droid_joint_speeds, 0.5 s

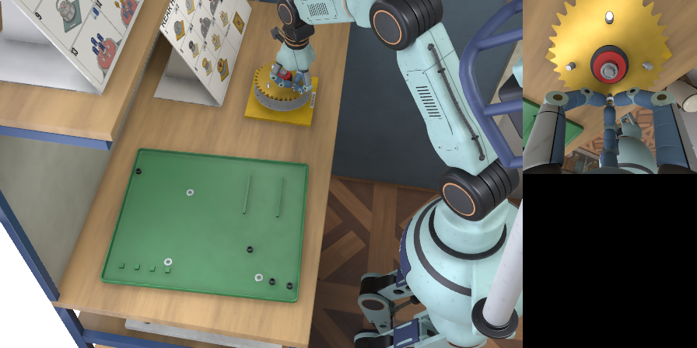R joints 41 30 92 6 54 122, 391 -347 91, -2 0 -100, -97 -25 2, 13, tips 0 -14 132, 13 7 132, -12 7 132. Torso joints 274. Base. Camera 290 795 1255, 9 -59 -81, -98 -17 1

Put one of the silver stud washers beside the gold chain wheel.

[-0.01, 0.04, 0.01, 0.00, -0.05, 0.00, 1.00, 0.000, 0.000, 0.000, 0.000, 0.000, 0.000, 0.000, 0.000, 0.000, 0.000, 0.000, 0.000, 0.000]
